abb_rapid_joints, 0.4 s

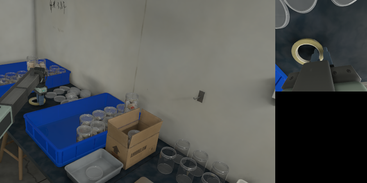R joints -46 90 175 198 0 -90 46, 658 626 27, 0 0 -100, 0 -100 0, 17. Camera -34 -773 852, 70 58 -41, 68 -72 14
MoveAbsJ [-45.9,90.3,174.8,197.5,-0.1,-90.3,46.0], vmax, fine, tool0;
g_MoveTo 17.4;

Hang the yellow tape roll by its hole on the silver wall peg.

MoveAbsJ [-46.4,96.3,170.5,192.6,-3.7,-92.9,46.2], vmax, fine, tool0;
g_MoveTo 11.6;
